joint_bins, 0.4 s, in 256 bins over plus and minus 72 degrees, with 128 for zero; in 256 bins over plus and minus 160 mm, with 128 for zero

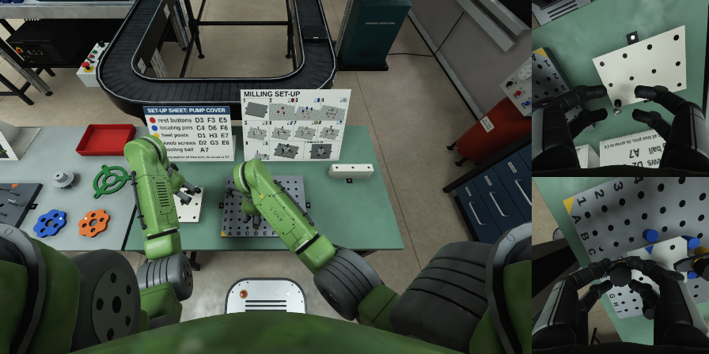R joints -39 -30 80 47 140 119 -166, 372 35 91, -1 0 -100, 96 -27 -1, 24, tips 19 -20 147, 18 20 147, -18 20 147, -18 -20 147. L joints 17 -21 54 78 123 144 -4, 426 301 119, 0 0 -100, 34 94 0, 34, tips 19 25 131, 18 -25 130, -18 -26 131, -18 25 131. Torso joints 837. Base. Head 0 60. Camera 99 1 817, 50 0 -87, 0 -100 0

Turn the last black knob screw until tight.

128 128 128 128 128 128 128 21 128 135 128 128 121 128 128 122 128 128 133 128 128 128 128 128 128 128 128 68 128 128 128 128 128 128 128 128 128 128 128 128 128 128 128 128 128 128
